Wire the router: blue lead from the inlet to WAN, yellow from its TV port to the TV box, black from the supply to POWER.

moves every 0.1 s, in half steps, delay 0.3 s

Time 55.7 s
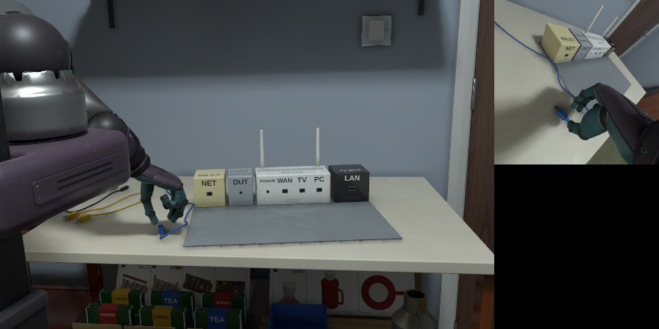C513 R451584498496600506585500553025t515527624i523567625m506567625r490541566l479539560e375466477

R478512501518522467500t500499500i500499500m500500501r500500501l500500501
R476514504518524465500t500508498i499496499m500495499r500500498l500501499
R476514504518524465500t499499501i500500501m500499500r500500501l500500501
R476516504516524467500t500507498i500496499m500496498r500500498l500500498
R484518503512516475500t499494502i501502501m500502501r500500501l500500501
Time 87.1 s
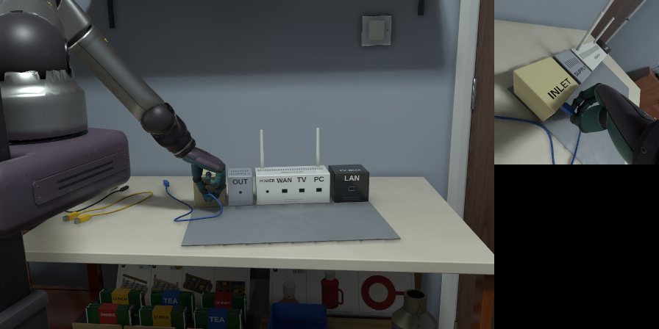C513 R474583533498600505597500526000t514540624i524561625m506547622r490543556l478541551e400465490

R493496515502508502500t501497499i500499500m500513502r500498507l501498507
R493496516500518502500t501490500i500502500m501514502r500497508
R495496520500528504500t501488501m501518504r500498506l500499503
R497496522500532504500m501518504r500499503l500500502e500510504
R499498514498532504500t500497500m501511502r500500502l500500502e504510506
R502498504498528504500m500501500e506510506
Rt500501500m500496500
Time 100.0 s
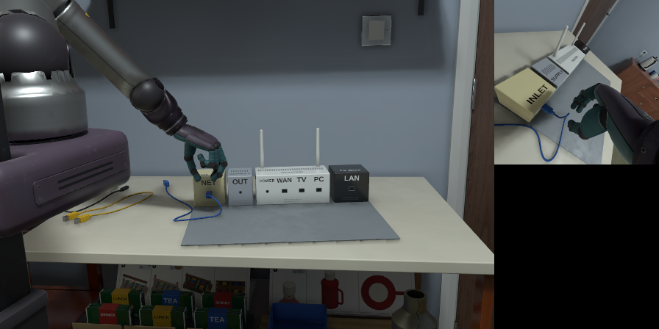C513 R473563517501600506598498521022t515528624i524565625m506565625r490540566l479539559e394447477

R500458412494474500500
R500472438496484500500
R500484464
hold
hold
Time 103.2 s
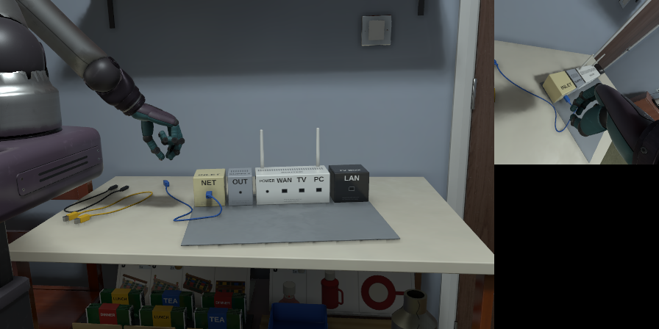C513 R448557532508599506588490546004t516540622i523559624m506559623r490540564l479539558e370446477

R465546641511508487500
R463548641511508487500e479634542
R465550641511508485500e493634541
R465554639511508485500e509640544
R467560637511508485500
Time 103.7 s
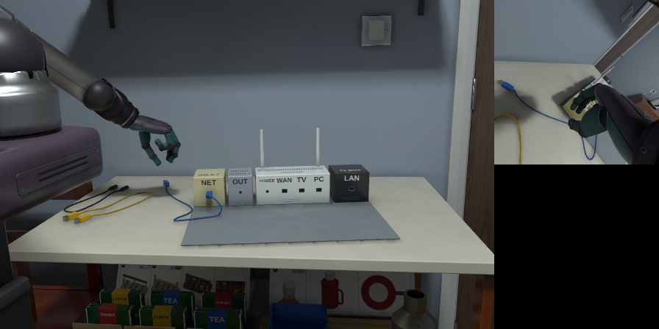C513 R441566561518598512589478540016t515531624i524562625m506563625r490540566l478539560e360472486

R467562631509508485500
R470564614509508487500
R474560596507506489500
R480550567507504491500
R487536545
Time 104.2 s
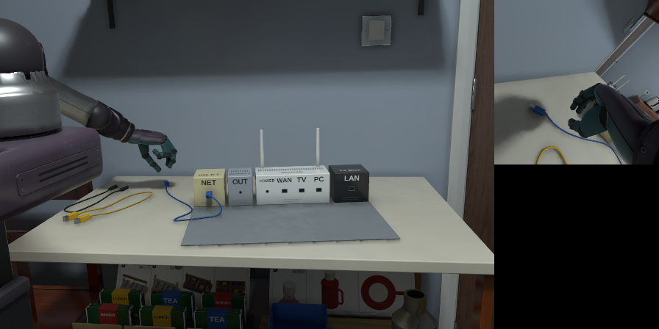C513 R435577589529594516589467532016t515531624i524562625m506563625r490540566l478539560e366499495

R493520522
hold
hold
hold
hold
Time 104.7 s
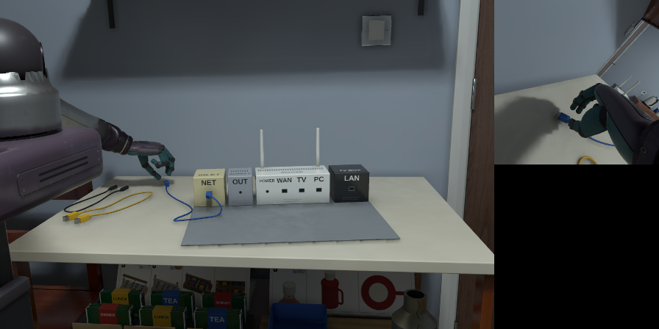C513 R433585598533593518588463529016t515531624i524562625m506563625r490540566l478539560e374511499

R500504498500496500500
R498508498500490500500
R496516498500482500500
R496522498500478500500
R498526498500482500500
R502526498
R506518500
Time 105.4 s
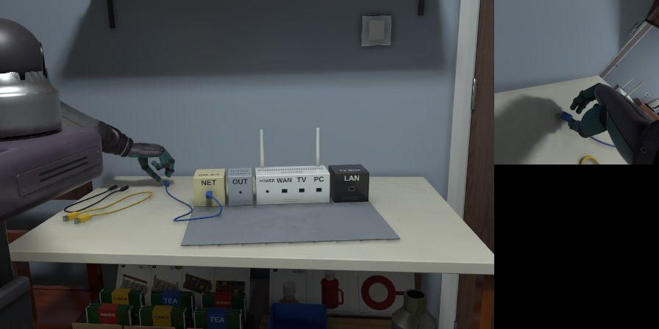C513 R432587599532592521585463536016t515531624i524562625m506563625r490540566l478539560e372512498

R508510501
R512510503500498502500
R514510503498500506500
R514510503497500510500
R510508503493500515500m500497500
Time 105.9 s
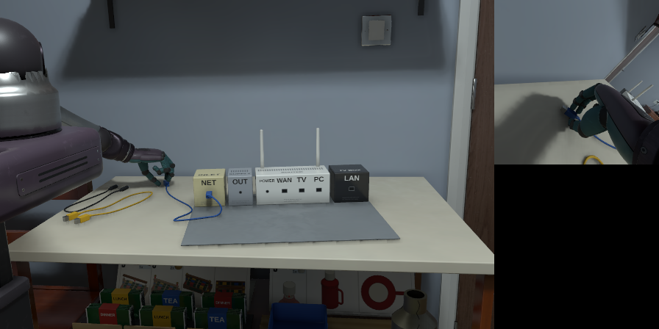C513 R433590599531592522583462540017t515531624i524562625m506563625r490540566l478539560e373514497

R510510501491500521500
R510510501488500525500t500499500i499498500m500497500
R508510501486500529500
R508510501484500533500m500496499
R512506501482500535500t501497501m500499499
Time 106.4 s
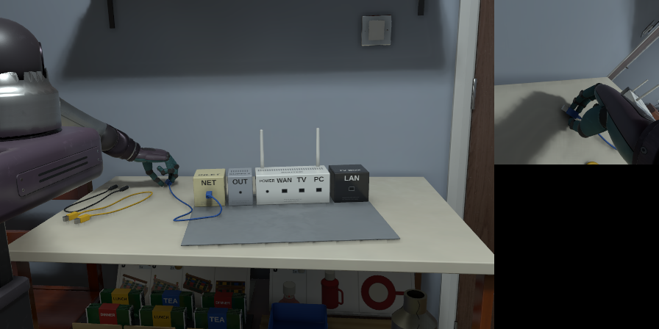C513 R435590600524595519586470541018t515532624i524564625m506564626r490540566l478539560e378509501

R512504501482500537500t501496501i500499500m500499499
R508502501486500529500t501496501
R504502500t500495501
Rm500501500
hold
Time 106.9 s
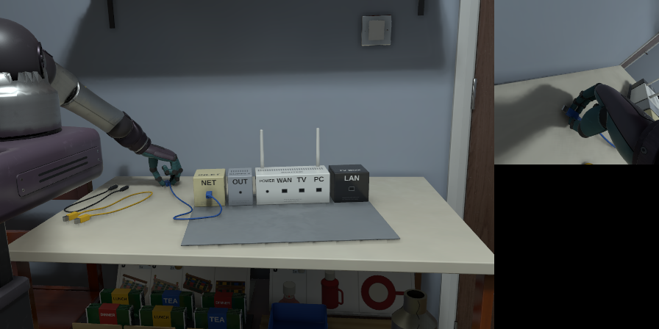C513 R436592601502600509590494543015t515533624i523562625m506562625r490540566l478539560e391500506

Rt500498501i500501500
Rm500501501
Rt500504501i500495500m500496501
Rt500506500
Rt500507499m500495500
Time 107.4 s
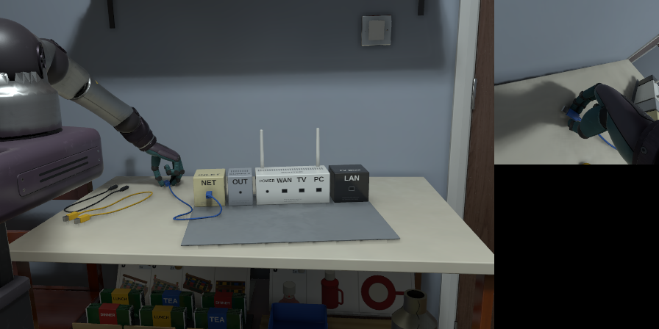C513 R436592601497600506590500543018t515530625i523563625m506562625r490540566l478539560e393499507

Rt500504499i500499500
Rt501511497i499495498m500496498r500500499l501500499
Rt502519494i499491497m500492497r500500497l501500497
Rt502525491i498488495m499489495
Rr500500497l501500497
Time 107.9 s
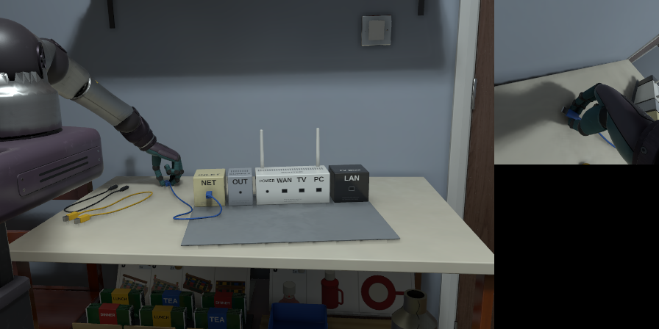C513 R436591601497600506590500544013t515532625i524560626m506560626r490540566l478539560e393499507

Ri498488495r500500497l501500497
R502498496i498488496
R502492496r500500497l500500498
R502482496t503523492r500500497l500500498
R502468498
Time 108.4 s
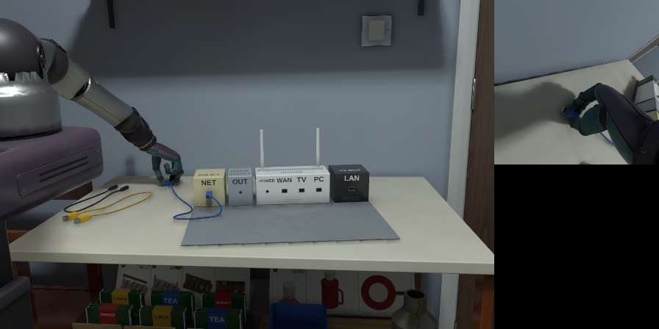C513 R436591601497600506590500544010t514534625i524558625m506559625r490540561l479539555e393499507

R502454498
R502448498r500501498l500501499
R500460498
hold
R500490496t504522492i497488495r499501499l500501499
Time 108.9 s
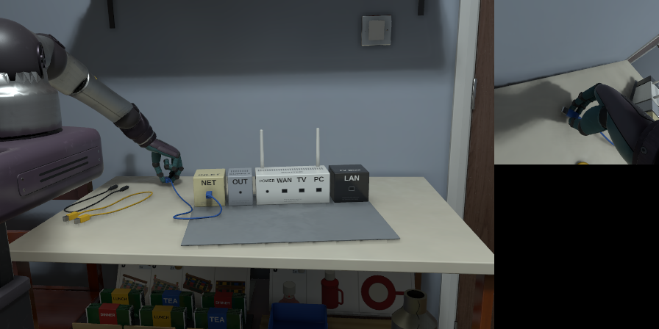C513 R436586601497600506590500543010t514534625i524559626m506560625r490540558l479540553e392494506

hold
hold
Rr500502499l500501499
R502496496t503526489i498486494m500488494
R501490482500502500500t504528488i498484494m500487493
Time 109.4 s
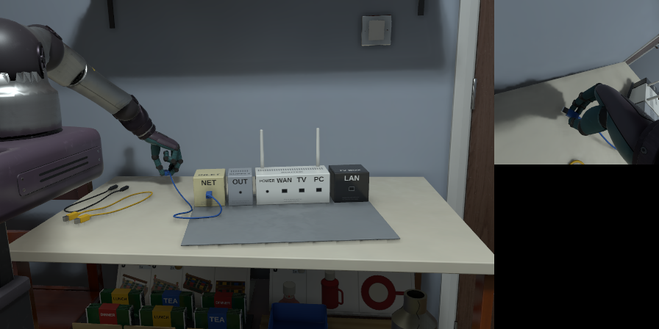C513 R436583601497600506590500543010t515534625i523559626m506559625r490541556l478541551e391492506

R501482462500504500500t504529488m499486493
R499478422500508500500
R498478384500510500500
R496484350498512502500
R497490332498514502500
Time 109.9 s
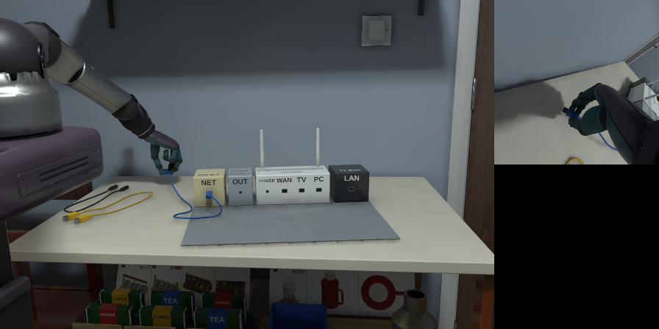C513 R435582597497600506591500542009t515534625i525558626m507559625r490543556l478542550e387487504

R500494324498514502500
R506496321498516502500
R520496322498516502500
R539498327498516500500
R563498337498516500500
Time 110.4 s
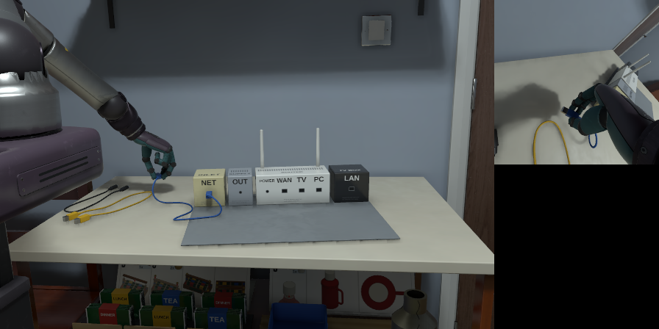C513 R434579568496600507594501535009t515534625i525558626m506559625r490543556l478542550e373470494

R586496348498514502500
R609496362498514502500
R626496377498514502500
R639496394498516502500i496484493
R648494408498516502500
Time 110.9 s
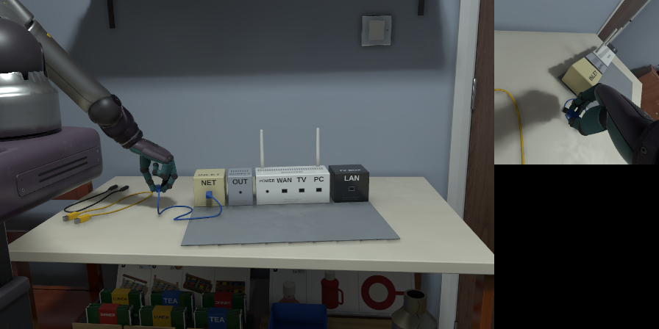C513 R447579533496600506597502524009t515534625i525558626m506559625r490543556l478542550e375459490

R657494419498516502500
R662494429498514502500
R664494437498514502500
R666494441500516500500
R666496441500516500500
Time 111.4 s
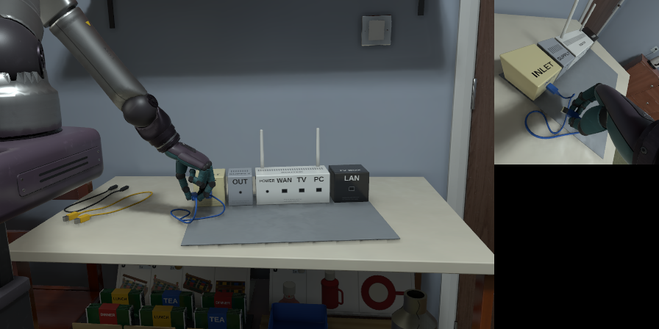C513 R476578515495600505599504513009t515534625i524558626m506559625r490543556l478542550e403453496

R664496441500514500500
R651498446500514502500
R629500453500512502500
R596502464
R565504476500506500500
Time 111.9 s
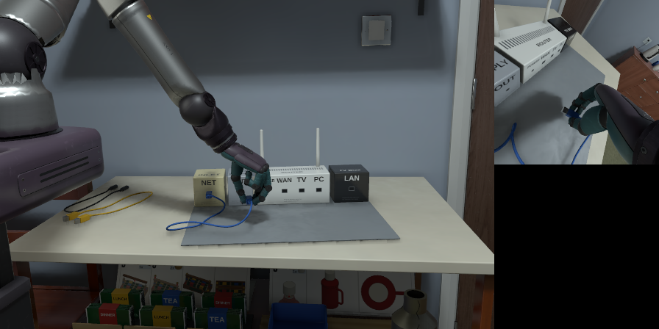C513 R505577505495600505600505504009t515534625i524558626m506559625r490543556l478542550e435451493

R535504486
hold
hold
hold
hold
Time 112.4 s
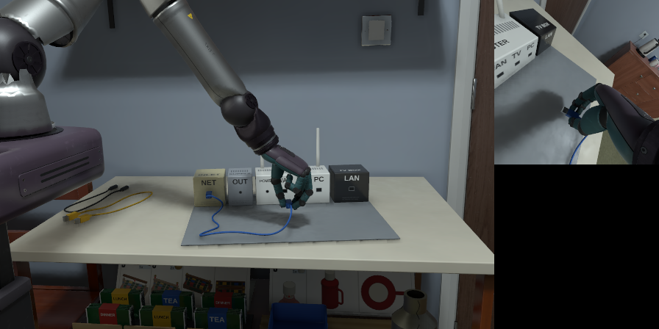C513 R522578499494600506600506499009t515534625i524558626m506559625r490543556l478542550e447453488

hold
hold
R498500500
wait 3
R497500518
R497502540
R497508576
R497514600498502502500
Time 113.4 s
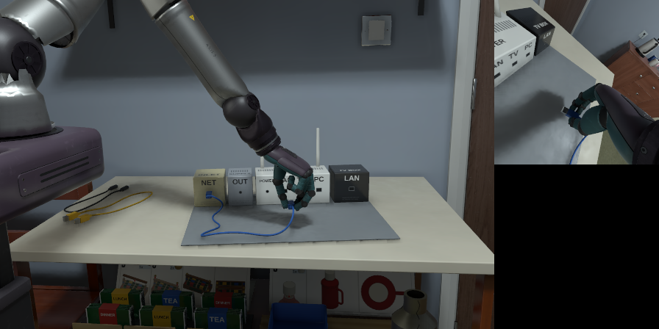C513 R522579500494600506600506499009t515534625i524558626m506559625r490543556l478542550e447453489

R496520617
R496520619498502502500t504528488i496483493e477558540
R495516605
R496510586
R496504564
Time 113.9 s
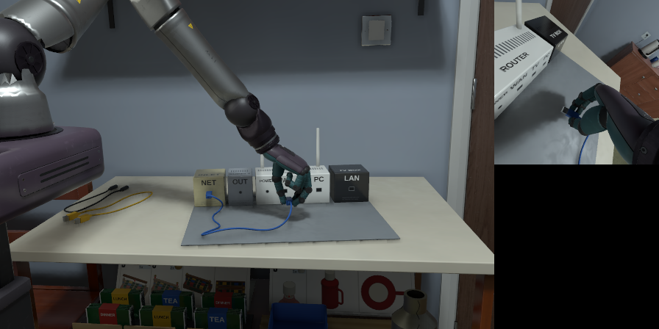C513 R521581516493600505600507498009t515534625i524558626m506559625r490543556l478542550e442462496

R497500550
R499498538
R500498528500500502500
R501498522500500506500
R503498518501502512500
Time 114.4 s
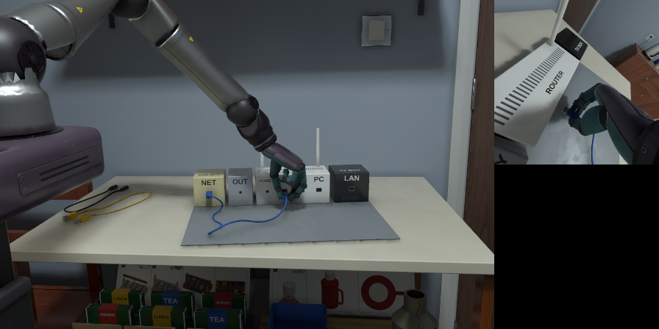C513 R521583532493600504600507498009t515534625i522559626m506559625r490543556l478542550e440468500

R505498516499500516500
R503498512499500516500
R501498508500500502500t503528489
R494498506501500484500
R490498507502500472500
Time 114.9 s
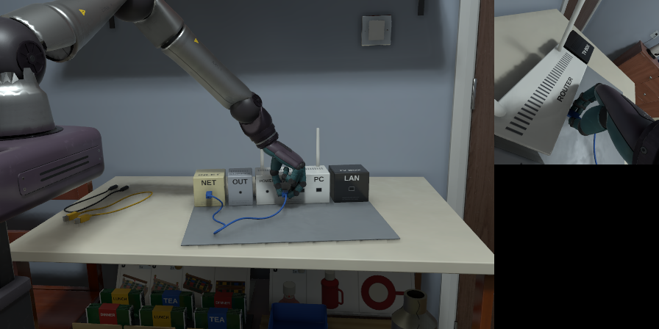C513 R521583536486599504599514497009t514534625i522559626m506559625r490543556l478542550e445468498

R490498505502500470500
R494498504501500486500
R498498504500498504500
R500498504501498512500
hold
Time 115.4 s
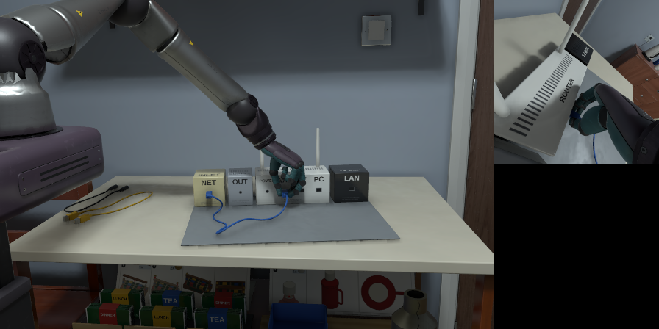C513 R521583537498600504600502497009t513534625i522558626m506559625r490543556l478542550e436472502

hold
R498496504
hold
hold
hold
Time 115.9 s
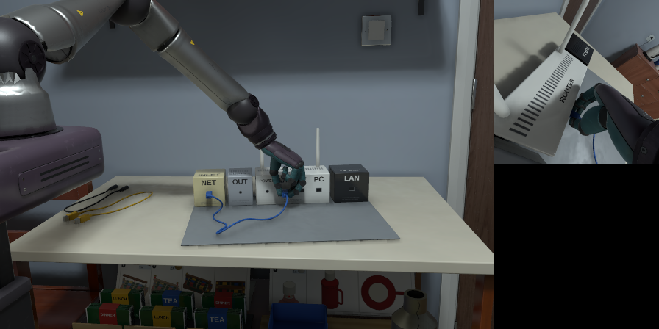C513 R521583537493600504600508497009t513534625i522558626m506559625r490543556l478542550e440470500

R497496512502500500500t506532486i499481492m500484492
R497496518504500500500t506534484i498480491m500483491
R498496524504498504500t506535483
R496494524505496508500
R495494520506494502500t508535483
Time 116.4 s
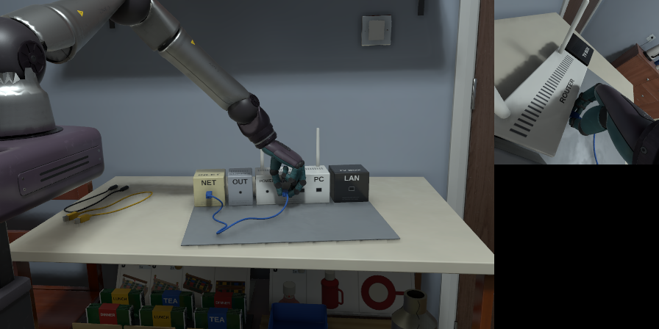C513 R521583537492600504600508497009t514534625i524558626m508559625r490543556l478542550e440470500

R493496516510492493500t510535483
R491498515511494485500
R489496515509500483500
R489494515503506490500t512535483m496482490
R491494517498508498500
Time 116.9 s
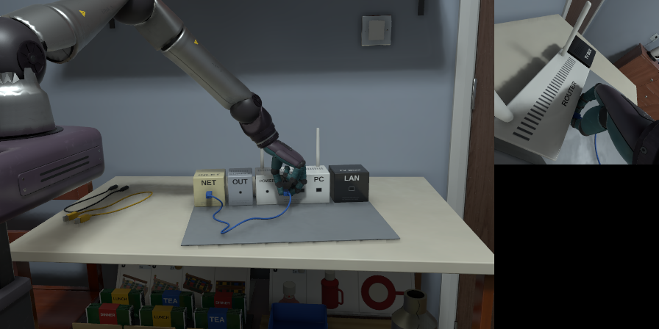C513 R522583538493600507600507499009t510535624i519557625m509559625r490543556l478542550e441470500

R495494514496504506500
R499496512499498508500t513535483i502479490m501483491
R499496512501494508500
hold
hold
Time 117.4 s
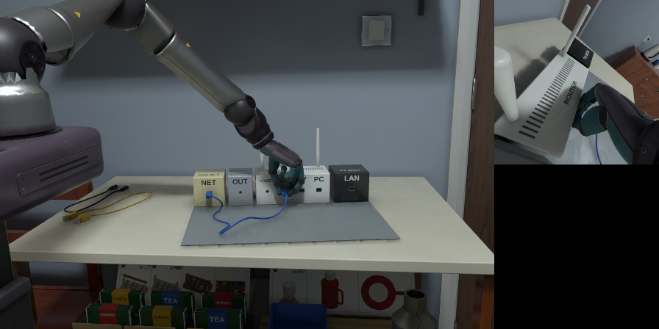C513 R521583539495600506600506496009t510534624i518558625m502558625r490543556l478542550e438472502

Ri500480491m504485492
hold
hold
R497496508t507519494i504488496m500492497
R496496506t500501500i502500500m498499500
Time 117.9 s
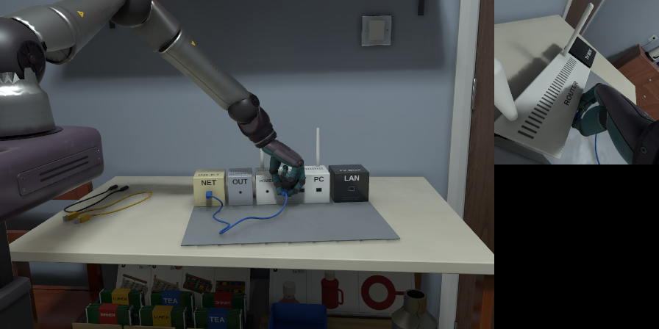C513 R521583539492600505600508498009t510534624i516558625m505558624r490543556l478542550e440471501

R496496500502498496500t500498500i500502500m498502500
R495500492502496494500t500496500i499504500m498504500
R495502482499496492500i499503500m499504500
R497502480500496494500m499502500
Rm499499500
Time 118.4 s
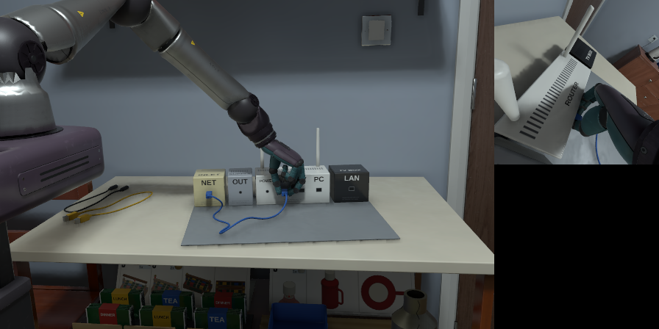C513 R521583539494600506600506499016t510531625i518562625m503561625r490543556l478542550e439470501

R499500490500498498500
Rt502498500i501500500m501499500r500499502l500499501
Rt503499500i504500500m502501500r500498504l500499503
Rt503500500m502502500
Rt503501500i503500500m502502500l501498505
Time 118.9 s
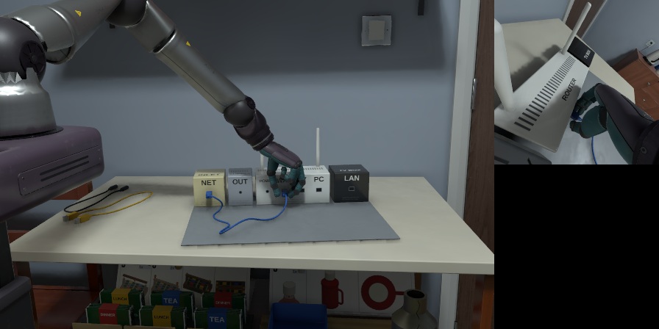C513 R521583537496600505600504501018t510529625i517563625m502561625r490543556l478542551e437470501

Ri503501500m502501500r500498504l501499504
Rt502501500l500500503
Rt501507500i502495500m501496500r500500506l501500504
Ri501495500
R502500498t500506500i500494500m501495500
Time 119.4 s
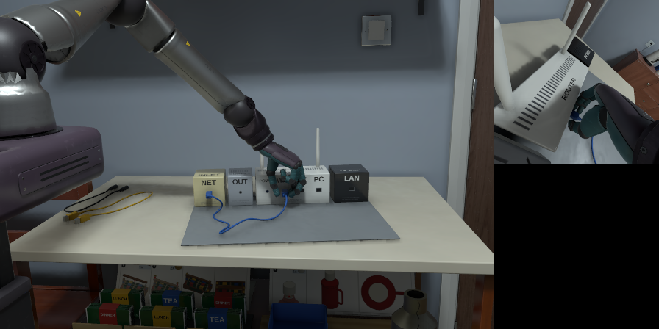C513 R521583537496600505600504501020t514529625i523563625m506563625r490540562l478540557e437470501

Rt500501499i500500499m500495500
R500500498t501509497i499495498m500497498r500500499
Rt503524491i498489496m499492495r500500497l500500498
R498498500t504535484i497483494m499487492
R500496506t505536482i497481492m499484492r500500497l500500497
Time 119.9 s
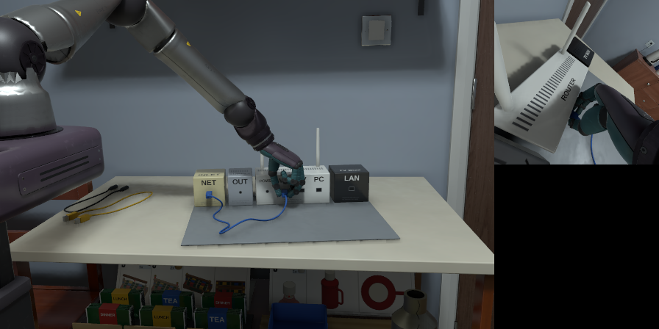C513 R521583537496600505600504501012t515533625i524560625m506559626r490540566l479539560e438470501

R501496508r500500497
Rt505534483i496481492r500500497l501500498
Rr500500497l501501498
Rr500500497l501501498
hold
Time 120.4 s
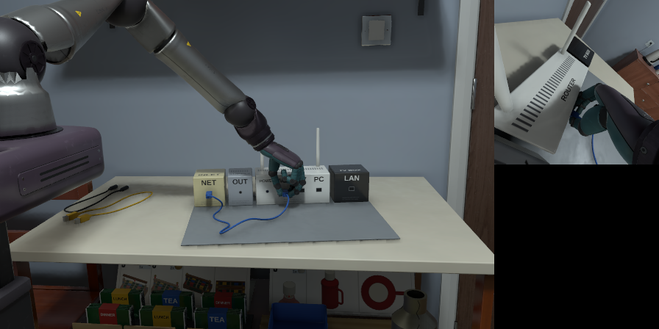C513 R521583537496600505600504501009t514535624i526559625m507559625r490540561l479540556e438471501

Rt507535483r500501497l500500498
hold
R497496508l500500498
R497496512506498500500
R499496516506496502500m499483491r499501499l500501499
R499496520508494503500
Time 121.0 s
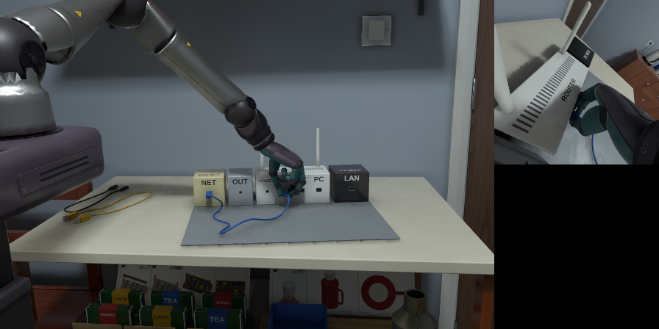C513 R521583537496600505600504501009t514535624i525559625m506559625r490541557l479540553e438471501

R499496520508492501500
R495496520510492493500t509535482r500502499l500501499
R493496518509494487500
R491496517509498483500
R491494519507502487500
